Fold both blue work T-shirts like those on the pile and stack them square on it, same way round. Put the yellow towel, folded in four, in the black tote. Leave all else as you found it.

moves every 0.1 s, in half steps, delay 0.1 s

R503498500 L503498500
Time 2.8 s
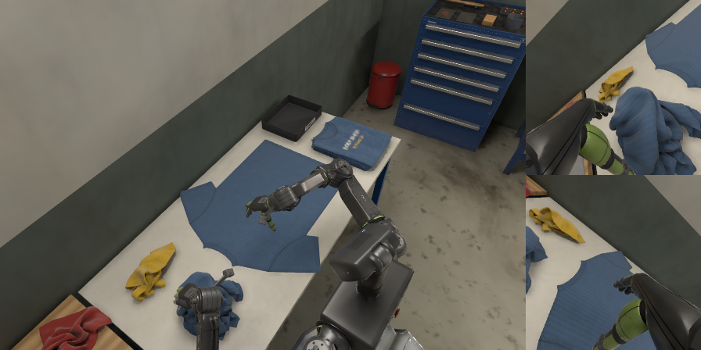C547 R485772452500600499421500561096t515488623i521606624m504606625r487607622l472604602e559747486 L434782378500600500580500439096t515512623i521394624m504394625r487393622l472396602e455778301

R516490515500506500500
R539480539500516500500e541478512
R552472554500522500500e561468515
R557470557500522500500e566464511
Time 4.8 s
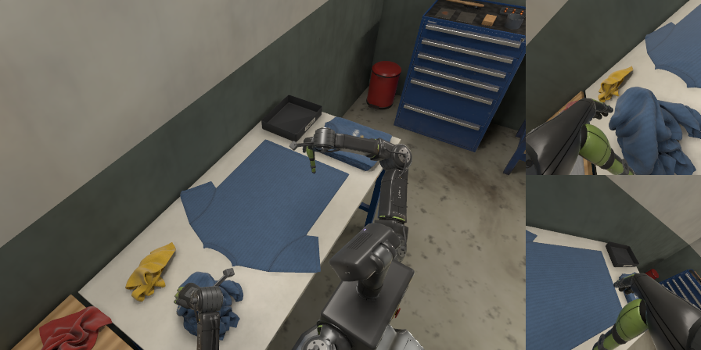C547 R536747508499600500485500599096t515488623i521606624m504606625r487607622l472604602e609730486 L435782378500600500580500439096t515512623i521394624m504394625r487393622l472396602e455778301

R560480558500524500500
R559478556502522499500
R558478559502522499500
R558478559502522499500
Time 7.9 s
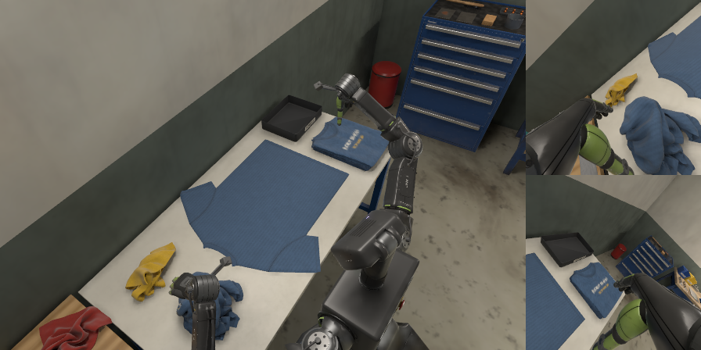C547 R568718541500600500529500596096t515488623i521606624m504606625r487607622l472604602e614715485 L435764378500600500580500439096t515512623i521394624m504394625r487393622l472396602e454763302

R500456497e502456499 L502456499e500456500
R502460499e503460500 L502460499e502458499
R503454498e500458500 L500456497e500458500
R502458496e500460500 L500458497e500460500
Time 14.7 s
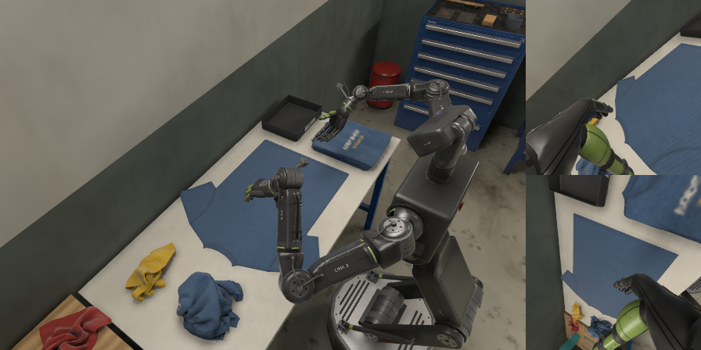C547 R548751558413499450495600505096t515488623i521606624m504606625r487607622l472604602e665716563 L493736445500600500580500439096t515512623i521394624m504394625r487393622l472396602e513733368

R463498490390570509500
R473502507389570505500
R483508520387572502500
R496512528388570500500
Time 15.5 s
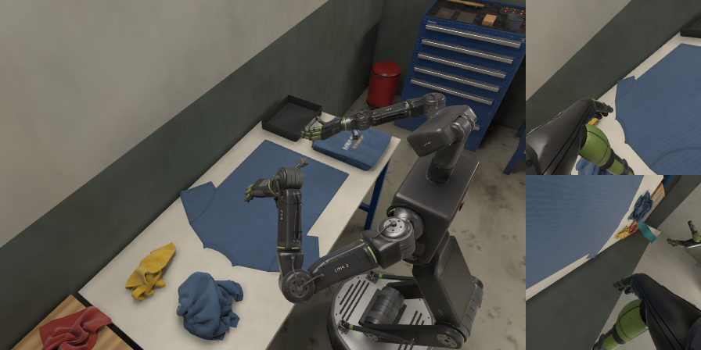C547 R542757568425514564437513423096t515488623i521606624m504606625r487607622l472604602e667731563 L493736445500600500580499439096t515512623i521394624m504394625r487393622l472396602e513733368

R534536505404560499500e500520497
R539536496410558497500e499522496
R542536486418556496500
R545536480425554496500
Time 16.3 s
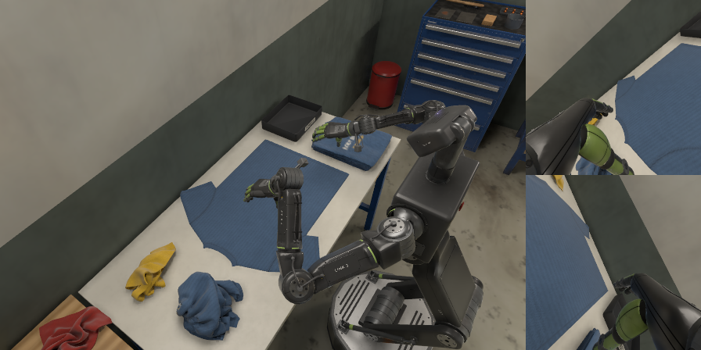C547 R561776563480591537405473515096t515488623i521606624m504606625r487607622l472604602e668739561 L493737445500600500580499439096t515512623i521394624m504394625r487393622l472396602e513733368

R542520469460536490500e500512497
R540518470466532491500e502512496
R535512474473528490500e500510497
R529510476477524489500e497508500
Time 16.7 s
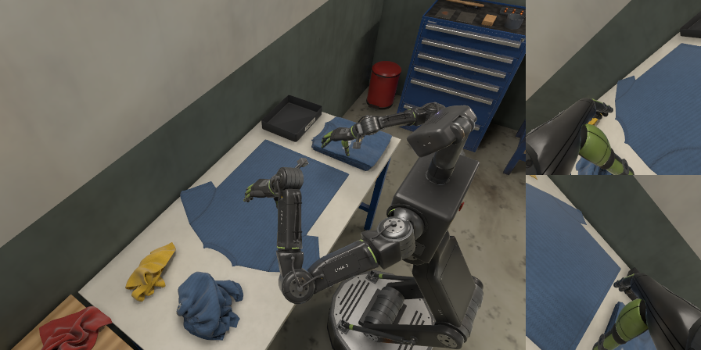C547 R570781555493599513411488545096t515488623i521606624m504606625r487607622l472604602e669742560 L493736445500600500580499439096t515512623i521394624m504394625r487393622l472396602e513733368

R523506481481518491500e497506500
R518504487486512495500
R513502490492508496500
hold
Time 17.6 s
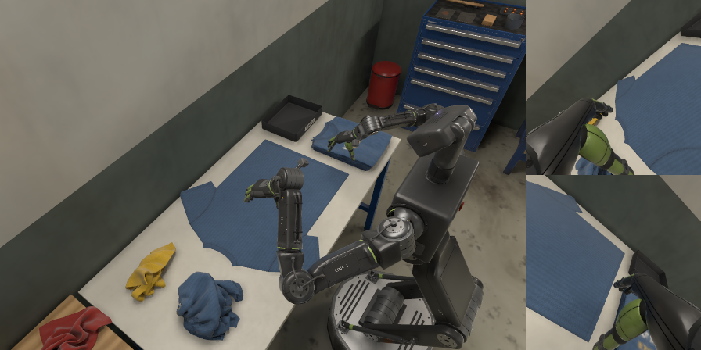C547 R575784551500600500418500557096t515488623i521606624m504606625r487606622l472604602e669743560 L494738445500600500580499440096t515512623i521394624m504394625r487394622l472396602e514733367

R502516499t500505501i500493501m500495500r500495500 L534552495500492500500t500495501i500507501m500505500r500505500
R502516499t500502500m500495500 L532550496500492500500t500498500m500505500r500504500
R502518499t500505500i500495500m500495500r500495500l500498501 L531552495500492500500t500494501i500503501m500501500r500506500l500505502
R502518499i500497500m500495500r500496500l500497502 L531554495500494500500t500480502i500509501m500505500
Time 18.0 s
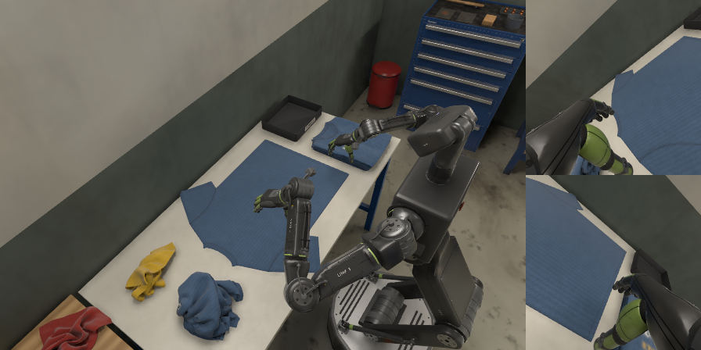C547 R575788551500600500418500557090t515494625i521598626m504601625r488600622l472601604e669744559 L500750444500600500583500445090t515506625i521402626m504399625r488400622l472399604e516737363

R502516499t500504500i500496500m500495500r500495500 L531552495500494500500t500496500i500504500m500505500r500505500l500502501
R502516499t500504500i500496500m500495500r500495500l500497501 L531552495500492500500i500501499r500504500l500503502
R502516499t500507501m500498500r500495500l500494502 L532552496500492500500t500505498i500500499m500505500r500505500l501505503
R502518499t500521500i500490501m500495500r500496500l500495502 L534552495500492500500t500500499i500502499m500505500r500504500
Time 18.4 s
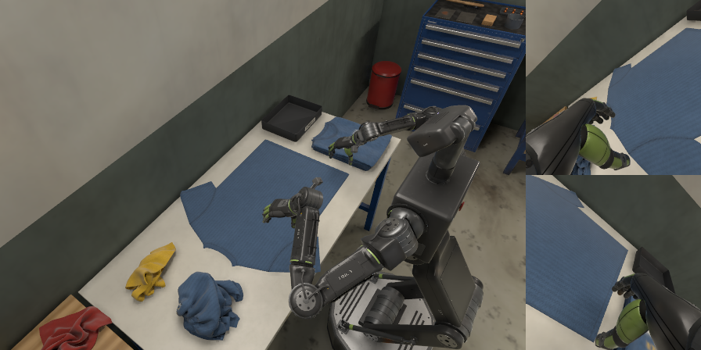C547 R575792551500600500418500557079t515499625i521593626m504595625r488594622l472596606e669746559 L507762443500600500586500449076t515497625i521407626m504404625r488406622l472403606e519740359

R502518499t500503500i500496500m500495500r500495500l500495502 L532552493500494500500i500504500m500505500r500505500
R502518499t500500499i500497500m500495500r500495500 L531552495500494500500t500496500i500505500m500505500r500504500l500503501
R502516499t500498499i500499499m500495500r500495500l500497500 L531552495500492500500t500495500i500506500m500505500r500505500l500504500
R502516499t500501499i500497499m500495500r500496500 L525544497500494500500m500505500r500504500l499504500
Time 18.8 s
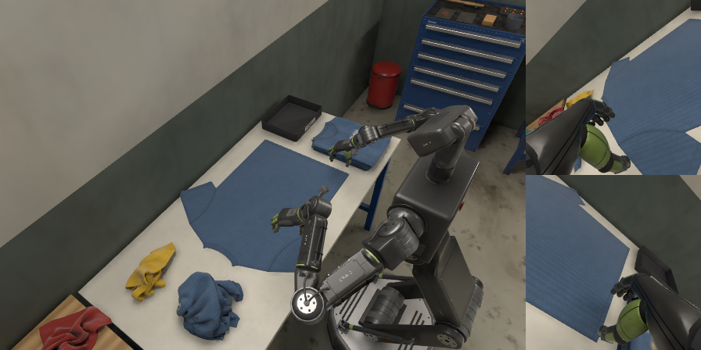C547 R575796551500600500418500557064t515509625i521587626m504589625r488588622l473588609e669747558 L514774442500600500589500454072t515497624i521410625m504410625r488412621l473411609e521744358

R502516499t500503500i500496500m500495500 L512524499t500496500i500504500m500505500r500503500l499501499
R502510499t500510500i500495500 Lt500495500i500503500m500501500l499498499
Rt501519499i500491500m500495500 Lt501481498i500510499m500505499l499497498
Rt500499500i501500500m500499500 L502496499t500494500i500504500m500502500l499497498
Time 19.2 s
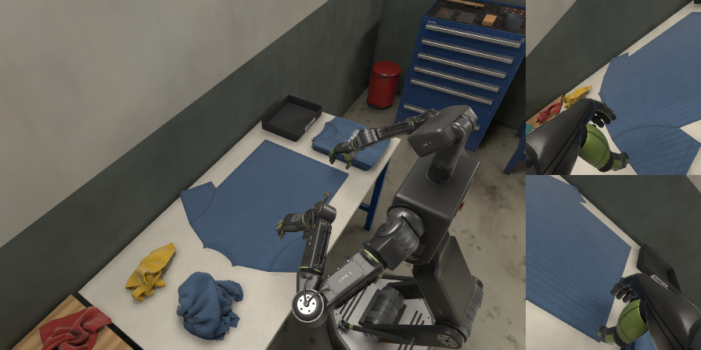C547 R575800551500600500418500557057t515512624i521583625m504584625r488584622l473586609e670749558 L516780442500600500590500456060t515491624i521416625m504416625r488416622l473417611e522747358

Ri500503500 Lt500503500i500499500m500501500
Rm500502500
Ll499496498
Ll499496498
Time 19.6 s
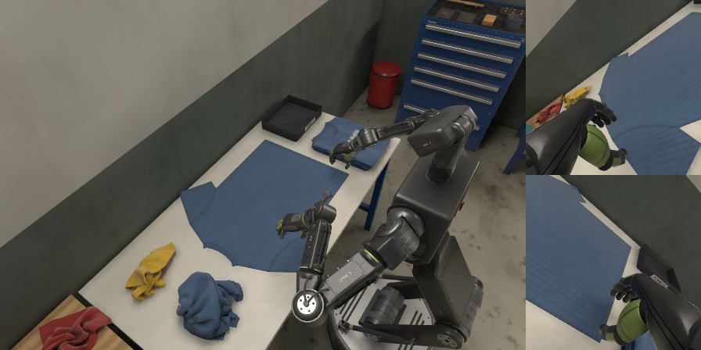C547 R575800551500600500418500557055t515512624i521583625m504583625r488584622l473586609e670749558 L516780442500600500590500456055t515488624i521418625m504417625r488416622l473418611e522747358

L502496499i500499500l499496498
Ll499497498
Ll499497498
Ll499497498
Ll499496498
R500502500t500504500i500498500m500499500r500498500l500498500 L504512499500498500500t500496500i500502500m500501500r500502500l499498498
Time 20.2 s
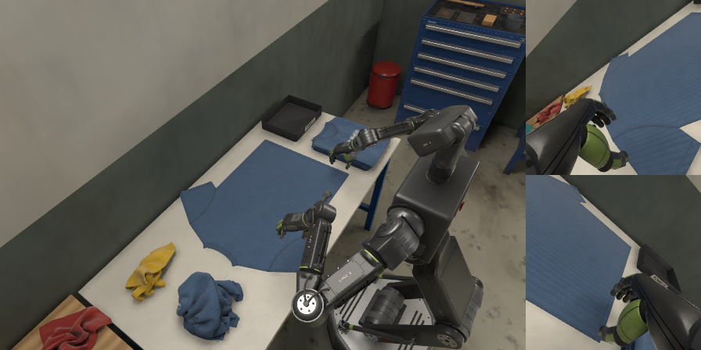C547 R575800551500600500418500557057t515511624i521583625m504583625r488584622l473586609e670749558 L516779442500600500590500456058t515490624i521417625m504417625r488416622l473418611e522747358

R500510500t500509500i500496500m500498500 L509534498500496500500t500490500i500505500m500502500
R500518500t500505500i500497500m500499500r500497500l500497500 L514550499500496500500t500494500i500503500m500501500r500503500l500501498
R503520500t501514498i500492499m500495499 L516554498500496500500t501484498i500509500m500505500
R503520500501502502500t500498500i500499500m500497500r500497500l500498500 L516554498500496500500t500502500i500501500m500503500r500503500l500502500
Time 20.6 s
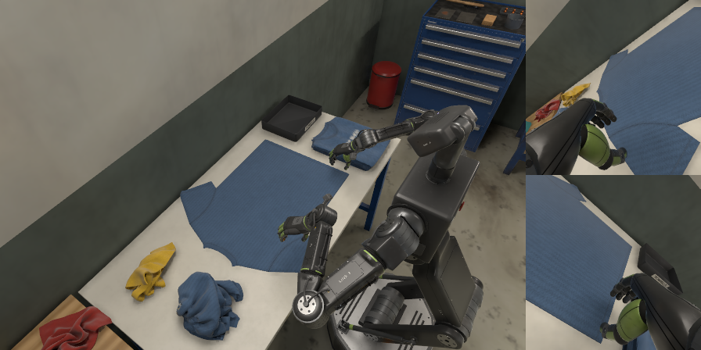C547 R575802551500600500418500557049t515517624i521580625m504582625r488582622l473584609e669750558 L518786442500600500591500458049t515483624i521420625m504418625r488418622l472417609e523750358

R501518502 L514552499501494502500m500502500e508520501
R500520500t499494501i500501501m500499501r500497500l500498500 L514554499t499507501i500498500m500501500r500503500l500502500
R501520502m500499500 L514554499500496500500
R501518502t500503500i500498500l500498500 L518550497500494500500i500501500m500501500
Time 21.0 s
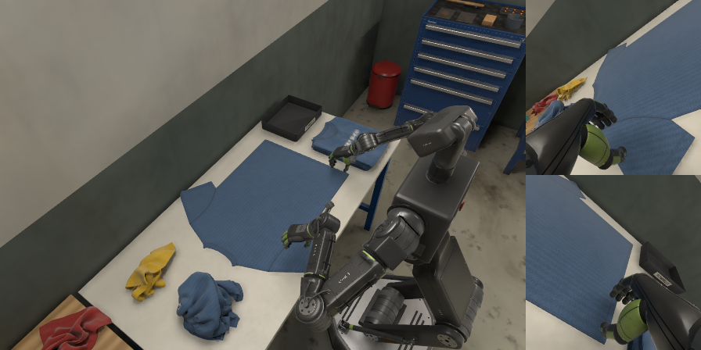C547 R575807552500600500418500558047t515516624i521579625m504579625r488579622l473582609e670752557 L521798442500600500592500461047t515484624i521422625m504421625r488421622l472419609e526755358

R502518499t500501500m500499500 L524542495500492500500l500501500
R502518499m500499500r500499500 L528536494500492500500t500497500i500501500r500501500
R502518499 L530536493500494500500t500499500m500501500
R500516497i500499500m500499500r500499500l500499500 L530536493500492500500t500497500i500501500r500501500l500501500
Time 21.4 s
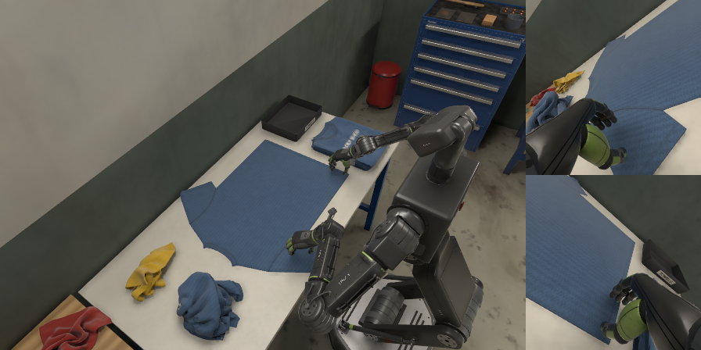C547 R575811552500600500418500558044t515518624i521577625m504578625r488578622l473580609e670753556 L525808442500600500594500466046t515483625i521423625m504422625r488422622l473420609e529761359

R500516497 L530536493498492501500t500500499m500501500
R502512499 L524526495498494501500t500501500
L512512496t500501500
hold
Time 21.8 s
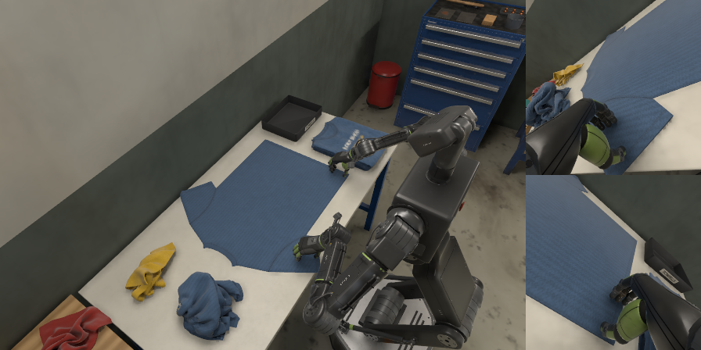C547 R575815552500600500418500558044t515517625i521576625m504577625r488577622l473579609e669755556 L531815441500600499596500471044t515482624i521424625m504423625r488423622l472421609e532767360

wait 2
R502498499 L502498499
R502502499 L502500499
R502504499 L502504499
R502504499 L502506499
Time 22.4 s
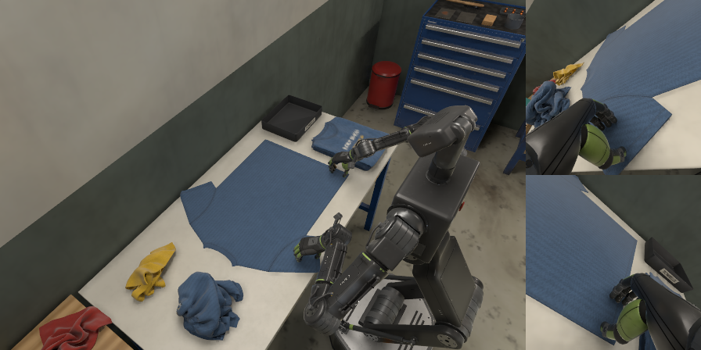C547 R575816552500600501418499558044t515517625i521576625m504577625r488577622l473579609e669755555 L531815441500600499596500471044t515483624i521424625m504423625r488423622l472421609e532767360

R500504497 L502506499
R500506497 L502504499
R500506500 L502504499
R500504500 L502504499
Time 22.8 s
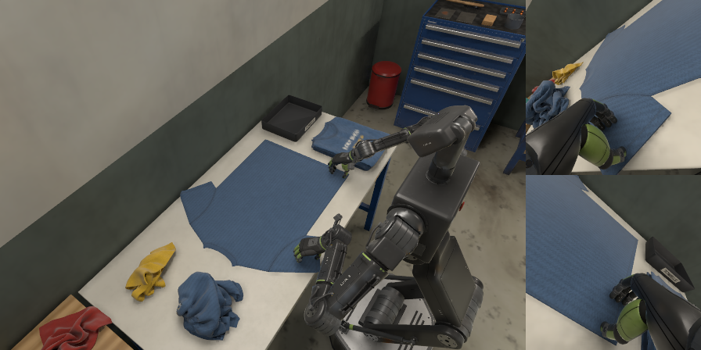C547 R575817552500600501418500558044t515517625i521576625m504577625r488577622l473579609e669756555 L531817441500600499596500471044t515483624i521424625m504423625r488423622l472421609e533768360

R502504499 L502506499
R502506499 L502506499
Ri500501500
Lm500501500
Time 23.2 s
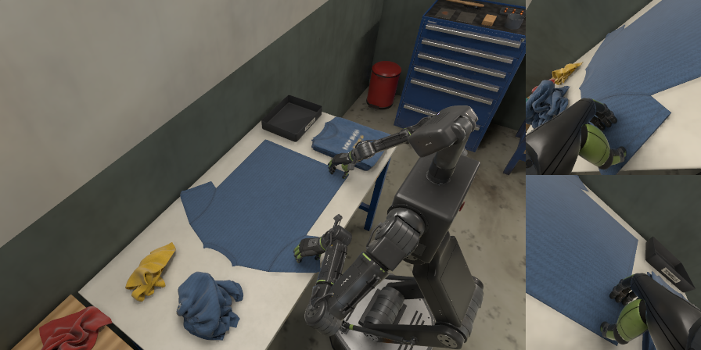C547 R575818552499600501418499558044t515517624i521576625m504576625r488577622l473579609e669756555 L531818441500600500596500471044t515483624i521424625m504423625r488423622l472421609e533768360

Rt500501500
hold
Rm499500500
L502506499500500500500
hold
Rr500496500l500496500 Lm499500500r500504500l500504500
Rt501513498i500494499m500497500r500494500l500494500 L499504498t501487498i500507499m500503499r500506500l500506500
R498506501t502526494i500487498m501493499 L497504500t502473493i500514497m500507498
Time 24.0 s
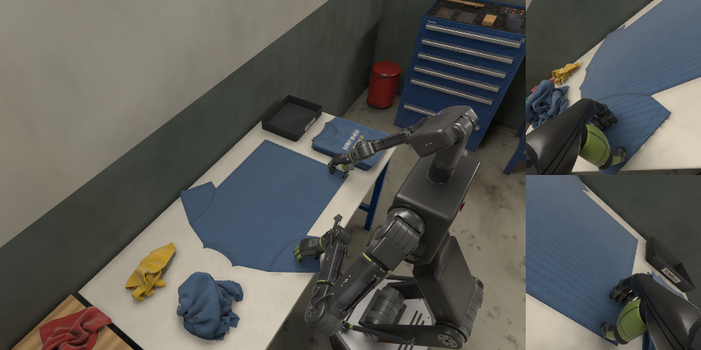C547 R575818552499600501418499558043t515517624i521576625m504576625r488575622l473577609e669756555 L532818441500600500596500471044t515482624i521424625m504424625r488425622l472423609e533768360

Rt504539486i500479495m501489497r500496500l500497500 L496504501t504459485i500521495m500511497
R498504501t504535485i500479494m501488497r500496500l500496500 L496504501t504465485i499520495m500512498r500504500l500503500
R500504500t502520491i500484495m500490498r500493500l500493500 L497502500t503480491i499515496m500510498r500506500l500506500
R498502501t501507498i499490498m500494500r500493500l500493500 L497502500t501492498i499511498m500506500r500507500l500507500
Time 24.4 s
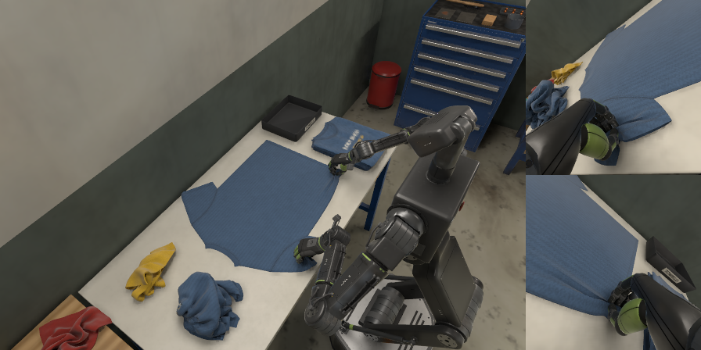C547 R574818553500600501418499558001t517548616i521562623m505565622r488569622l472571609e669756555 L530818441500600500596500471000t517451616i521438623m504436622r488430622l472428609e533768360

R498504501t500503500i499492498r500494500l500494500 Lt501496500i500510498r500507500l500507500
R497504502t499500501i499493499m500497500r500495500l500495500 L496504498t500500501i500508499m500502501r500505500l500505500
R497506502499500498500t499498502i500495499m500498500r500496500l500496500 L494506499t500502502i500506499r500505500l500505500
R497506502t500500501i500495499m500498500l500497500 L496504501t500502502m500502501
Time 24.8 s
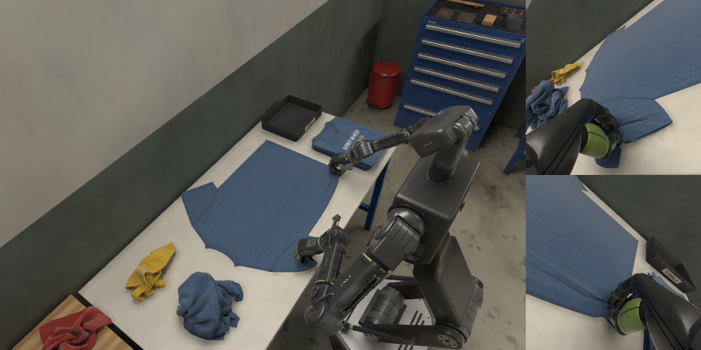C547 R574818553499600501418499558000t517546619i520560623m504562623r488562622l472564609e668757555 L530818441500600500596500471000t517454619i521440624m504439623r488438622l472436609e533768360

Rt500503500i500495499m500498500r500497500l500498500 L496504501r500503500l500503500
R500506503t501507498i500493499m500497500l500498500 L494506499t500498500i500504499m500502500
R498506504t502518492i500487496m500494499 L494506499t501488495i500509497m500504499r500502500l500502500
R497506502t503523488i500484494m500492498r500498500l500498500 L494504499t502483492i500511496m500505498
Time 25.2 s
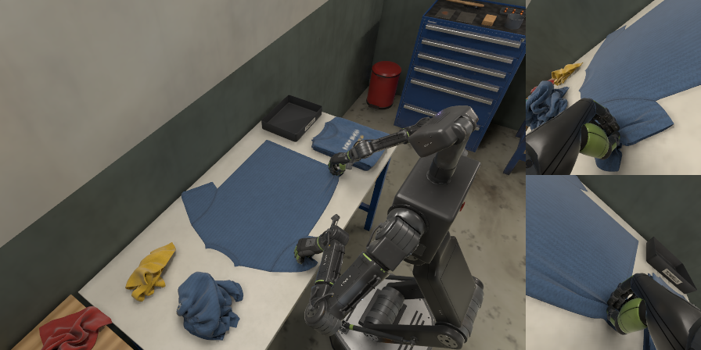C547 R573818553499600500418499558000t517544620i521558624m504560624r488558622l472561609e667757555 L529818442500600500596500471000t516456620i521442623m504441623r488442622l472440609e533768360

R495506504t503526485i499482492m500491497r500498500l500498500 L493504500t504474486i499517493m501508497
R495504504t503526485m500491496r500497500l500497500 Lt504473485i499518493r500501500l501501500
Rt503527484i498481491m500490496 L493506500t504473484i499519492m501508497r500502500l500501500
R498506504i499480491r500498500l500498500 L493506500t504472484i500520492m500509497l500502500
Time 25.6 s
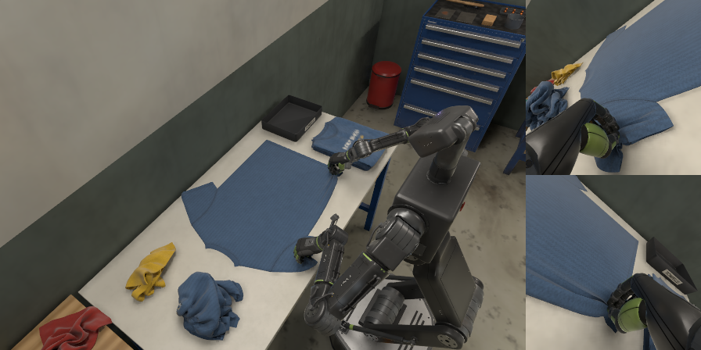C547 R572818554499600500418499558000t516547620i520558624m504558624r488556622l472558609e667757555 L528818442500600500596500471000t516455620i520442624m504442624r488443622l472441609e532767360

R498506504i501479491m501490496r500498500l500498500 L493504500t504472483i500521491m500510496r500502500l500502500
R498504504t505527484i500478491 L494504499r500502500l500502500
Rm501491496r500498500l501498500 Lt504471483i499522491m501510496r500502500l500503500
R498506501m501491496 Lr500502500
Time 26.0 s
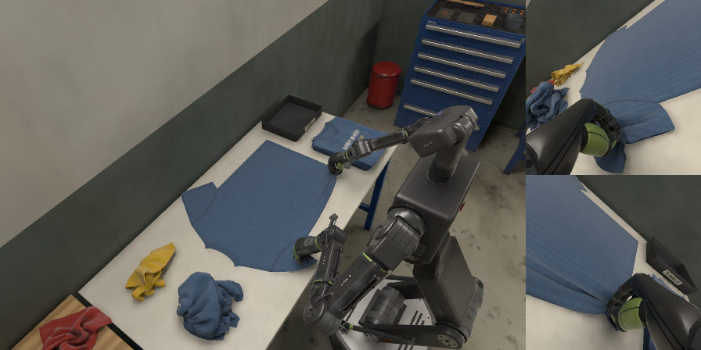C547 R572818554499600500418499558000t517549620i520555624m504556624r488554622l472556609e666757555 L527818442500600500596500471000t517454620i522442625m504446623r488445622l472443609e532767360

Rt503527483i498481491m501490496r500498500l500498500
Lt503477485m500507497r500502500l501502500
R502504499i497481491 Lt503476485i493515493r500502500
Ri500479490 L500504500m500508497
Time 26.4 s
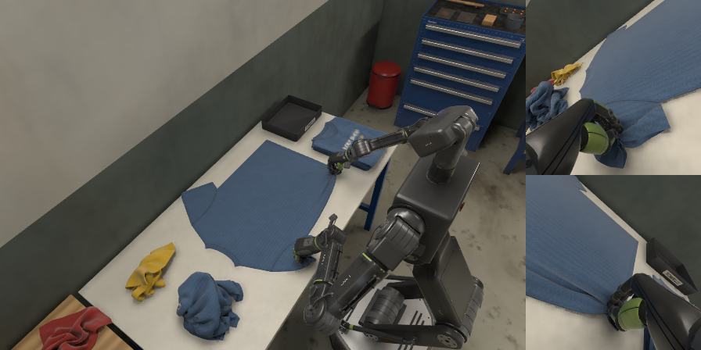C547 R571818554499600500418499558000t516548620i519555625m505554623r488552622l472554609e666757555 L527818442500600500596500471000t517447618i526450623m504447623r488448622l472446609e532767360

Lt504484490r500502500l500501500
Rt504528483 Lt504489493l500501500
Rr500499500l501499500 Lm501505498
Ll500501500
Ri498478489m500491496 L500498500
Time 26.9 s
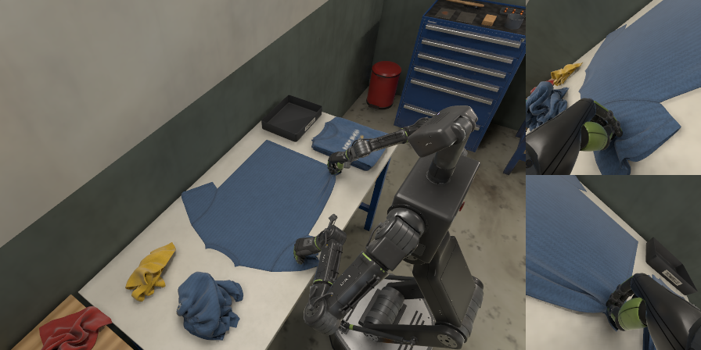C547 R571818555499600500418499558000t517549620i521555625m505554623r488551622l472553609e666757555 L527819442500600500596500471000t516436613i524455621m504451621r488450622l473448609e532767360

R502502499t504528482 L498492501i496509496
R502498499 L495484504502502499500
R502496499 L494480505i496510495m500505498
R503492500m500491496 L495478504500502500500t505490493i498513493r500501500
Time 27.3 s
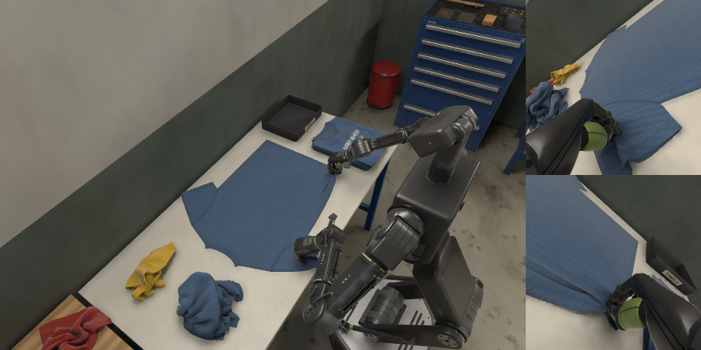C547 R571817554500600500418500558000t517549620i522555625m505554624r488551622l473553609e666757555 L527817442500600500596500471000t515435613i521453622m505451622r488450622l472448609e532767360

R503492500 L497482502500502500500i498513493
L498490501l500501500
Rr500499500l500499500 Lr500499500l500499500
Rm501491496
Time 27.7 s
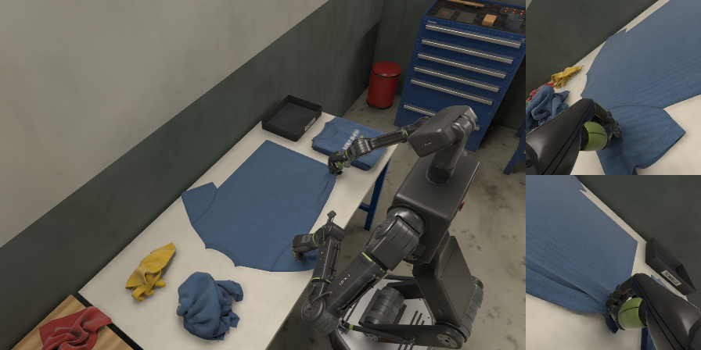C547 R572816554500600500418500558000t516550620i522555625m504553624r488551622l473553609e666756555 L526814443501600500595499470000t515435613i522455621m504451622r488451622l472448609e531766360

Lt503494496i498509495m500504498
Lt502501501i499505497m500501499
Rt504528482 Lt501508506i501501499m500499501
Lt501515509i502496500m500497501
Rt504527483i497478490 Lt499522512i501492502m500494502
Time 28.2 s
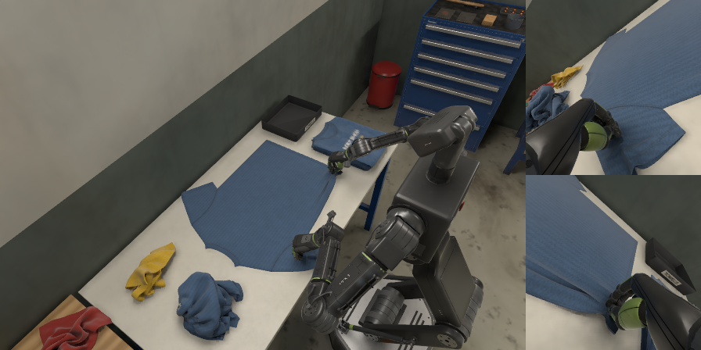C547 R572816555500600500418500558000t516550620i522555625m504553624r488550622l473552609e666756556 L525814443501600500595499470000t514436613i522454621m504451622r488450622l472447609e531766360

Rt503522488i498482492m500493497 Lt498522511i501493501m499495501
Rt502517491i498484493m500494497
Rt502514493i497487494m500495498 Lt498522509
Rt501512494i495489495 Lt497519508i502496501
